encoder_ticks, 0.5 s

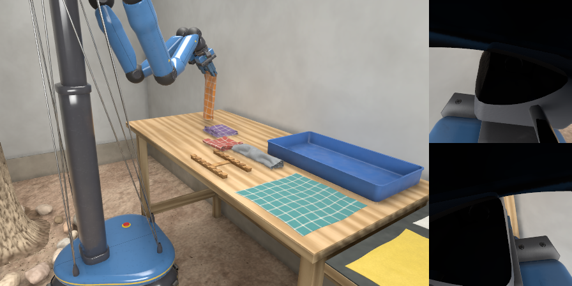R joints -34 25 102 -17 -99 -61, 584 46 288, 53 1 -85, 85 -4 53, 5. L joints -9 15 118 -2 -100 -85, 585 144 291, 54 -4 -84, -84 3 -54, 5. Torso joints 766. Base. Camera -331 -1378 478, 52 79 -32, 84 -54 1
1661,2335,3204,1854,927,1358,5,1945,2221,3387,2021,910,1086,5,766,0,0,2048

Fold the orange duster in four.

1670,2343,3188,1864,940,1337,0,1941,2233,3372,2003,909,1106,0,766,0,0,2048
